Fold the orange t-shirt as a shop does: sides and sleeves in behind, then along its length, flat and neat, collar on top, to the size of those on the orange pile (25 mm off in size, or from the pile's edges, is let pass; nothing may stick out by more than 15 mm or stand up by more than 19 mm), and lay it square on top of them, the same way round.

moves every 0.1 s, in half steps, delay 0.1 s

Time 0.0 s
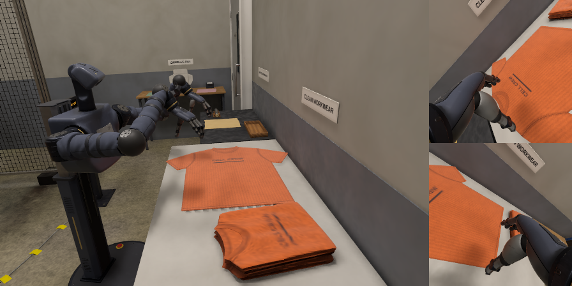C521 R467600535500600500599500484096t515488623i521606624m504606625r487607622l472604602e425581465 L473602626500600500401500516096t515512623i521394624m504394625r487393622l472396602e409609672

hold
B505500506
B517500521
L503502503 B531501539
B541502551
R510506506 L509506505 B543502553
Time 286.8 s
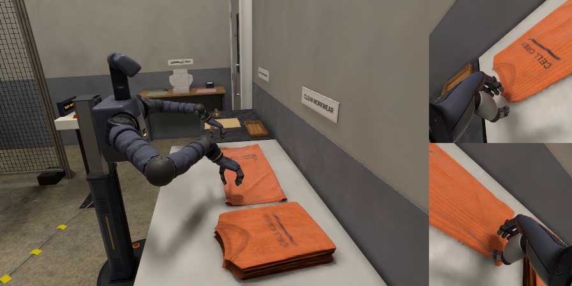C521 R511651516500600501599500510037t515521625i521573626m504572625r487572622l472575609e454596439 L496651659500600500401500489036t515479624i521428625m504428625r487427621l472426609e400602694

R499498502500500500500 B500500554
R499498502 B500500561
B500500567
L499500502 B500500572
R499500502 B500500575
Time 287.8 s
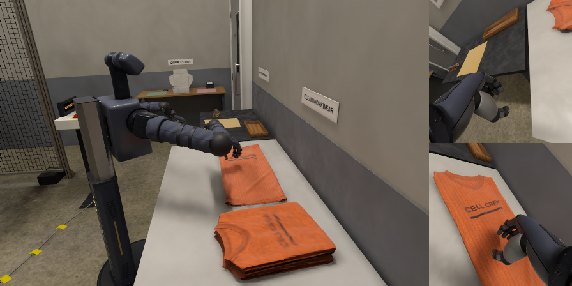C521 R513651588500600500581500559037t515521625i521573626m504572625r487572622l472575609e503596493 L429651704500600500419500441036t515479624i521428625m504428625r487427621l472426609e328601686

B500500571
B500500566
B500500559
R501500498 B500500552
B500500545
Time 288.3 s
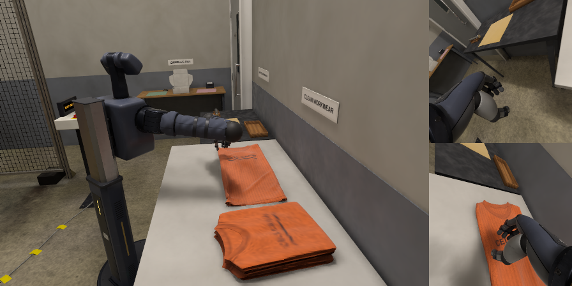C521 R502651620500600500564500577037t515521625i521573626m504572625r487572622l472575609e515596527 L392651711500600500436500423036t515479624i521428625m504428625r487427621l472426609e296601668

B500500536
R501500498 L503500500 B500500526
B500500516
R503500497 L504498498 B500500507
B507500501
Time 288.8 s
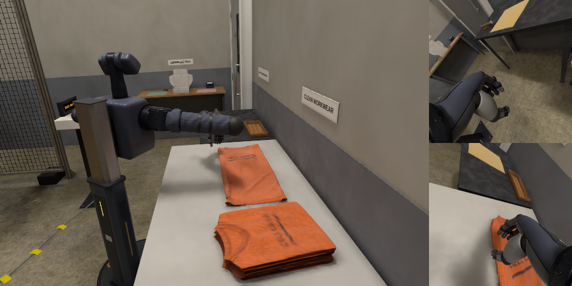C521 R491651637500600500552500585037t515521625i521573626m504572625r487572622l472575609e518596544 L369651712500600500448500415036t515479624i521428625m504428625r487427621l472426609e283601657

B520500499
L503504505 B535500499
B547500500
B554500500
B555500500
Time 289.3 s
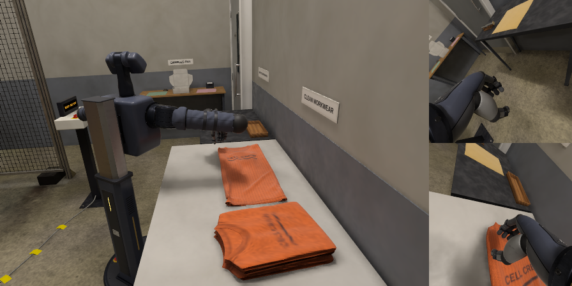C521 R498650648500600500552500585037t515521625i521573626m504572625r487572622l472575609e525596556 L376651723500600500448500415036t515479624i521428625m504428625r487427621l472426609e290602669

B552500500
B544500500
B532500500
B518500500
B506500498
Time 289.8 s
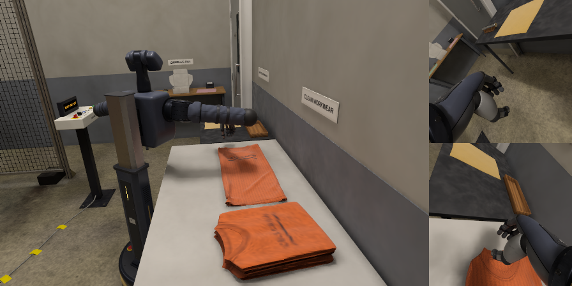C521 R512651671499600500552501585037t515521625i521573626m504572625r487572622l472575609e538596578 L390651746500600499448499415036t515479624i521428625m504428625r487427621l472426609e303602691

B500500491
B500500482
B501500472
R504504501 L506502502 B502500463
B503500455
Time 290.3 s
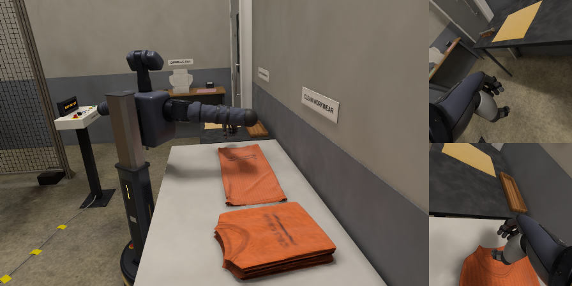C521 R516650666500600500556500583037t515521625i521573626m504572625r487572622l472575609e538596573 L398651747500600500444500417036t515479624i521428625m504428625r487427621l472426609e309602697

B503500447
R500498497 B503500441
B504500435
L503500500 B504500430
B504500425
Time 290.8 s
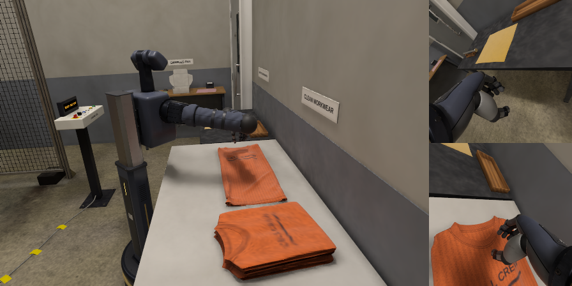C521 R531651641500600500572500569037t515521625i521573626m504572625r487572622l472575609e533596545 L432651745500600500428500431036t515479624i521428625m504428625r487427621l472426609e335602715

R501500498500502500500 B505500423
R500500497 B505500421
B504500420
B504500421
B505500423
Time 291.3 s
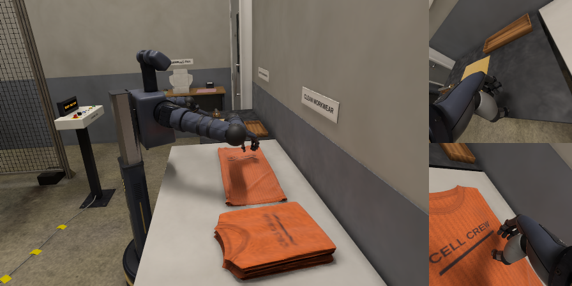C521 R542651602500600500590500544037t515521625i521573626m504572625r487572622l472575609e515596510 L479651731500600500411500455036t515479624i521428625m504428625r487427621l472426609e376602731

B505500425
B504500429
B504500434
B504500440
B503500447
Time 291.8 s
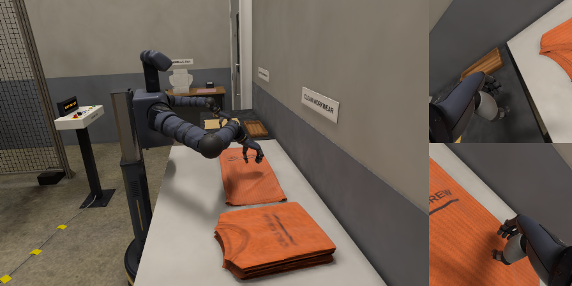C521 R541651564500600500599500517037t515521625i521573626m504572625r487572622l472575609e489596484 L516651705500600500402500482036t515479624i521428625m504428625r487427621l472426609e418602734

L499500502 B503500455
R500498503 B503500463
B502500472
L499500502 B501500482
R499500502 B500500491
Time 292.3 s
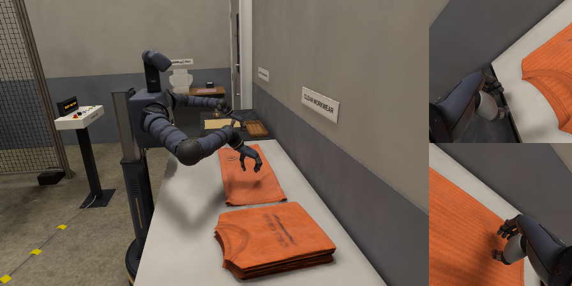C521 R536651544500600500600500502037t515521625i521573626m504572625r487572622l472575609e471596472 L533651687500600500400500497036t515479624i521428625m504428625r487427621l472426609e441602730

R500500503500498500500 L497500503
hold
hold
R500500500
hold
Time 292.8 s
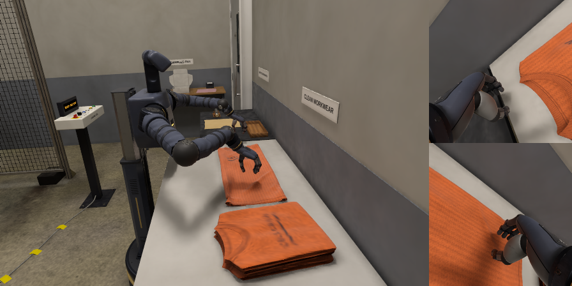C521 R535651541500600500600500500037t515521625i521573626m504572625r487572622l472575609e470596471 L535651685500600500400500500036t515479624i521428625m504428625r487427621l472426609e443602730

hold
R496498505500506500500t500496500i500504500m500505500r500505500l500505500 L503496490500504500500t500505500i500495500m500495500r500495500l500494500
R489496509501510498500t500488500i500512500m500512500r500511500l501510500 L511494478500508500500t500512500i500488500m500488500r500488500l500488500
R488494511503512500500t500489500r500511500 L513494472500510500500t500511500
R488494511503514500500r500508500 L515494470498510499500
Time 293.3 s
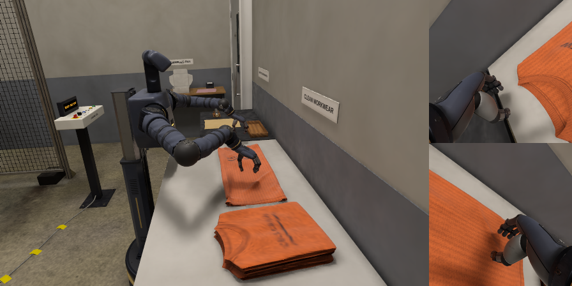C521 R533650543500600501600500495051t515514625i521580626m504580626r487580622l473582610e470596471 L536650682500600500400500504051t515486624i521420625m504420625r487420621l472417609e445603729

R486494514502516501500l500503500 L514492468498512499500
R484496516502516501500 L516492466500512500500
R486496517501518498500 L517492465500512500500
R486496517501518498500 L517494462498514499500
R484494516503518500500 L516494459498516499500
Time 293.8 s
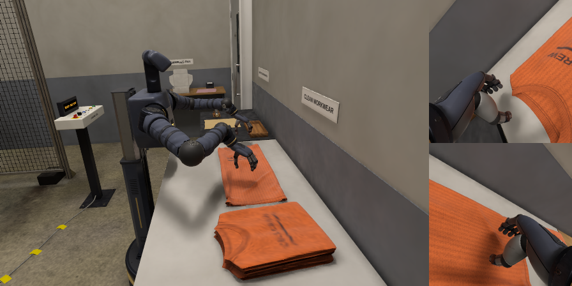C521 R529649547501600503598500479060t515509625i521584626m504584625r487585622l473587610e474598474 L541648672500600499401500515060t515491624i521416625m504416625r487416621l472414609e452608726

R483496517503520500500 L516494459498516499500
R483496520501520498500 L518492457498518499500
R483496520501520498500 L517494455499518502500
R483496520503520500500 L519496453499518502500
R483498520503522500500 L519496453498520499500
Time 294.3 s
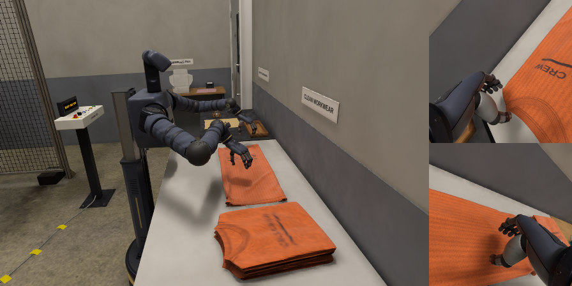C521 R525647552503600505592499461060t515509625i521584626m504584625r487585622l473587610e480600480 L545647660500600498405500532060t515491624i521416625m504416625r487416621l472414609e461612720

R485498521503522497500e529500530 L517496452498520499500
R485498521503522497500e531488529 L516496450497520500500
R485498521501522498500e533484533 L516498450497520500500
R485498521501522498500e533484536 L515498448498520499500
R486500522501520498500e531486537 L514498446497522500500
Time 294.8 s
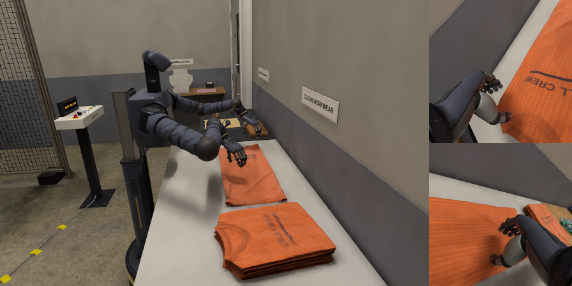C521 R521647558507600507581498442060t515509625i521584626m504584625r487585622l473587610e488600488 L550646646499600496413501550060t515491624i521416625m504416625r487416621l472414609e470616712

R486500522501520498500e530486536 L513498448497524500500
R488500521503522497500e529482537 L511498449497522500500
R489500522503522497500e527482539 L510500448497522500500
R491500523501520498500e525488542 L510500445497524500500
R491500523501520498500e525480542 L510502445499524502500
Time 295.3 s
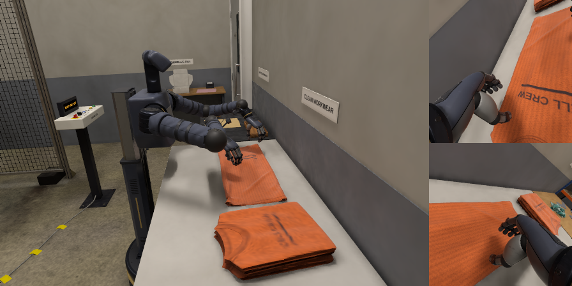C521 R517647564511599507568498427060t515509625i521584626m504584625r487585622l473587610e496595499 L554646631497600495426502568060t515491624i521416625m504416625r487416621l472414609e479617703

R489502525503520497500e525472548 L510502445499526502500
R489504525501520496500e524474549 L508504444497526500500
R491504526501520496500e521476552 L508506444497526500500
R491506526503520497500e518476550 L507508446499526502500
R491508526503518497500e515482547 L507508446499526502500
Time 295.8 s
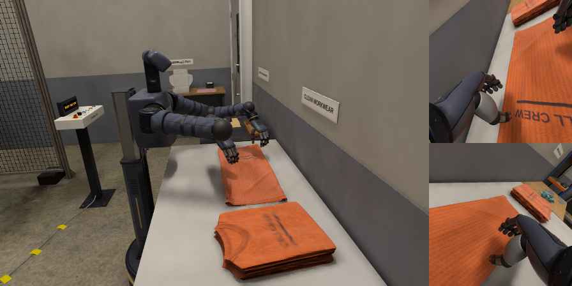C521 R515648571516599506552497415060t515509625i521584626m504584625r487585622l473587610e503589512 L556647616495600494445502584060t515491624i521416625m504416625r487416621l472414609e488618691

R492508525501518496500e512494547 L508508447497526503500
R491508523500518497500e511494546 L507510448497526503500
R492510522500516497500e509496539 L506512450499524502500
R493510520501516496500e507496535 L505512454499524502500
R493512518501516498500e505502528 L505512457499522502500
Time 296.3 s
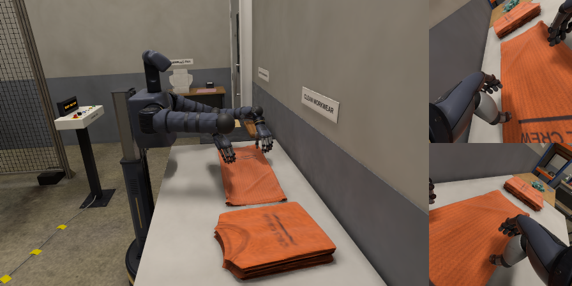C521 R513650578521598504537496407060t515509625i521584626m504584625r487585622l473587610e506586524 L558650601490599494468502595060t515491624i521416625m504416625r487415621l472414609e496617677

R496512515501514498500e503504524 L505512460500520500500
R497512513500514497500e503502524 L504514461500518500500
R497512510498512499500e502502525 L503514466499518502500
R498512506500512500500e501500517 L503514471500516500500
R499514504500512500500e501500514 L502514476500514500500
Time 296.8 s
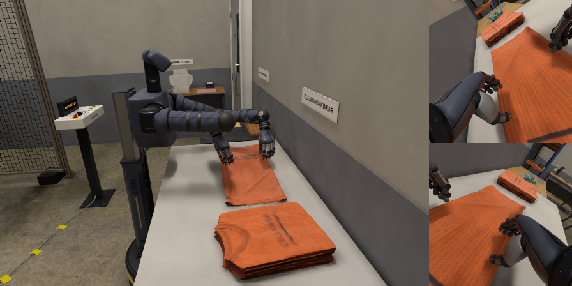C521 R512654581523597501525495403060t515509625i521584626m504584625r487585622l473587610e507587532 L559653592488599496485503599060t515491624i521416625m504416625r487415621l472414609e500615663

R500514503500510500500e501494514 L501516477500512500500
R502520501500510500500e501488517 L497520479500510500500
R501526498500510500500e501486517 L493526484500508500500
R504526498500508500500e501484514 L493526486500508500500
R504524498500506500500e501482517 L492524488498506499500
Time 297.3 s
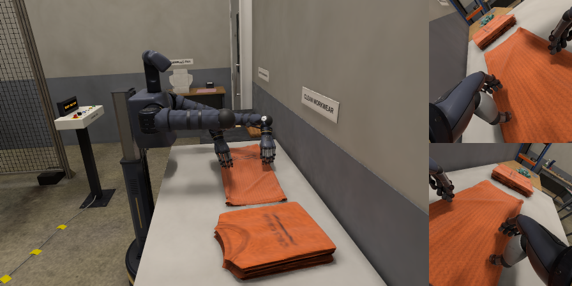C521 R512660581523597498514495401060t515509625i521584626m504584625r487585622l473587610e507585537 L558660585488599497497502600060t515491624i521416625m504416625r487416621l472414609e501615654

R501516498 L494516492
hold
R500500500
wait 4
L500498500
hold
hold
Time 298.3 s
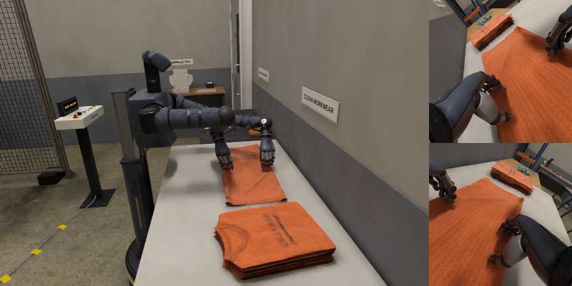C521 R513662581523597498512495401060t515509625i521584626m504584625r487585622l473587610e508583539 L558662584488599497498503600060t515491624i521416625m504416625r487415621l472414609e501616653

hold
R500502500 L500502497502502501500
R501504496 L500506494
R501506493 L498508493
R499508492502500501500 L498508493
R500508494 L500508494
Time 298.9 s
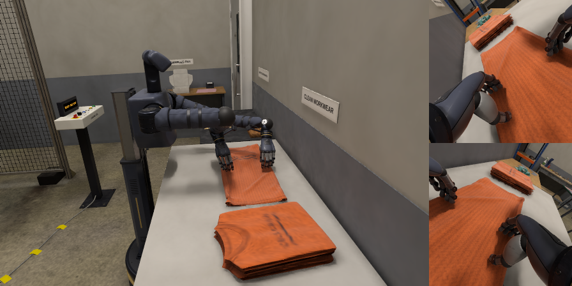C521 R513663580523597498512495401060t515509625i521584626m504584625r487585622l473587610e508583539 L558663583487599497499502600060t515491624i521416625m504416625r487416621l472414609e501615651

R500508497 L501510496
R500510497 L500510497
R500512500 L500510500
R500510500 L500510500
R500508500 L500508500
